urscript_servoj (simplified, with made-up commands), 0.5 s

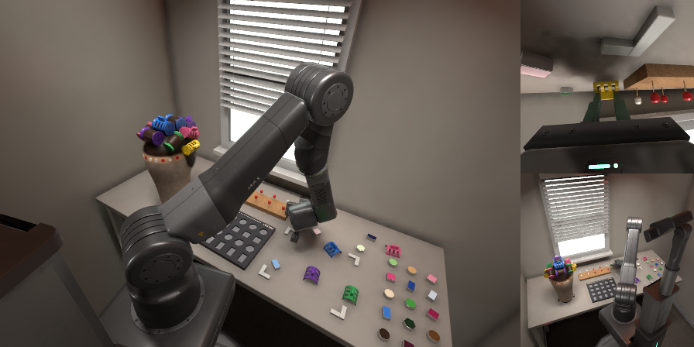R joints 46 58 96 114 41 28, 539 -264 41, 83 1 -56, -2 100 0, 23. Torso joints 433. Base. Camera -203 -259 672, 81 19 -56, 26 -96 6
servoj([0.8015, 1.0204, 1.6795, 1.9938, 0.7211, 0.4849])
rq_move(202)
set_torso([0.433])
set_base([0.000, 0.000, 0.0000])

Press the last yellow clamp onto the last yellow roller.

servoj([0.6328, 0.7157, 1.7957, 1.6768, 0.5189, 0.8130])
rq_move(255)
set_base([0.000, 0.000, 0.0001])
